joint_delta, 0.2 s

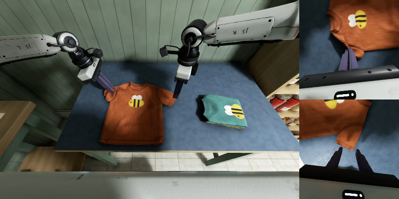R joints 107 26 -119 91 -74 69 -13, 492 -131 59, 0 0 -100, 95 -32 0, 51. L joints 95 44 -111 84 -67 62 -59, 525 192 34, 0 -34 -94, -100 1 -1, 3. Torso joints 321. Base. Head 0 54. Camera 143 0 479, 58 0 -81, 0 -100 0

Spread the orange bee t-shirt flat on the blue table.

R488466498460510495478500 L498500500499499498499497 T502 B500500500
